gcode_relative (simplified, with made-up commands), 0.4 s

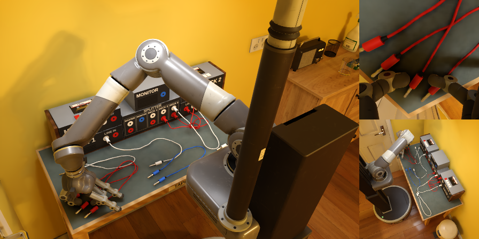R 392 429 7, -4 -6 -100, -58 -81 7, 31, tips 0 -28 158, 30 122 159, 0 26 160, -30 124 157. Camera -363 570 996, 63 -45 -63, -55 -83 4

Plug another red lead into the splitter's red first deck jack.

G91 G1 X0.0 Y-0.3 Z-0.3 A0.0 B0.0 C0.0 S19.4
M100 (thumb) 0.0 5.2 -0.9
M100 (index) 0.0 -1.1 1.0
M100 (middle) 0.0 -7.6 -0.6
